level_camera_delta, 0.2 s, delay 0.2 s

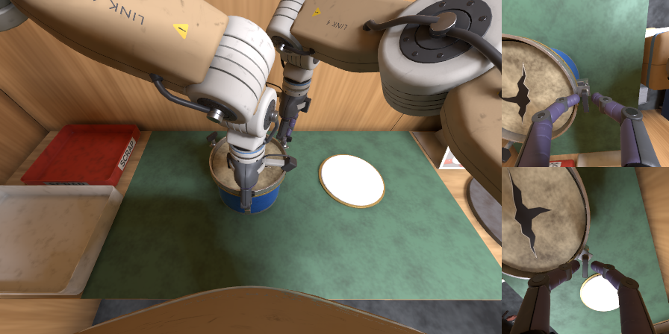R 100 401 404, 0 100 0, 49 0 87, 16, tips 0 -17 146, 0 16 147. L -7 403 222, 0 100 0, -8 0 -100, 17, tips 0 17 146, 0 -16 146. Base. Head 0 53. Camera 580, 0 80 59, 100 0 0

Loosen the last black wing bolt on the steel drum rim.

R501500499500500500501t500501500i500500500 L500500502500500500501i500500500 B500500500 E501500
